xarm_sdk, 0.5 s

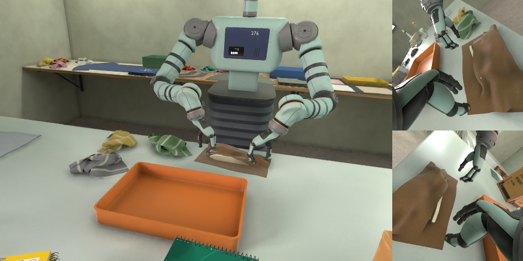R 435 -90 61, -10 -10 -99, 50 85 -14, 32, tips 12 17 104, 17 61 106, 3 62 105. L 459 113 59, -9 11 -99, -37 92 13, 32, tips 13 -17 105, 18 -61 106, 4 -62 105. Base. Camera 1283 77 470, -90 -22 -37, -25 97 3
right.set_servo_cartesian([434.9, -89.5, 60.6, -172.2, -2.0, 149.1])
right.set_gripper_position(333)
right.move_thumb(12.3, 17.4, 104.2)
right.move_index(17.4, 61.4, 105.5)
right.move_middle(3.2, 61.8, 105.5)
left.set_servo_cartesian([459.0, 112.9, 59.0, 172.3, -2.4, -157.8])
left.set_gripper_position(334)
left.move_thumb(12.7, -17.1, 104.7)
left.move_index(18.0, -61.2, 105.7)
left.move_middle(3.6, -61.6, 105.2)
base.move(0.0, 0.0, 0.0)

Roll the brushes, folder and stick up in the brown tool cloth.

right.set_servo_cartesian([436.4, -93.1, 41.8, -177.5, -0.5, 164.8])
right.set_gripper_position(338)
right.move_thumb(12.4, 17.2, 104.2)
right.move_index(17.4, 62.0, 104.7)
right.move_middle(3.2, 61.7, 104.7)
left.set_servo_cartesian([465.4, 114.4, 40.3, 177.7, -1.5, -176.7])
left.set_gripper_position(335)
left.move_thumb(12.8, -16.9, 104.7)
left.move_index(18.0, -60.4, 105.7)
base.move(0.1, 0.1, 0.0)
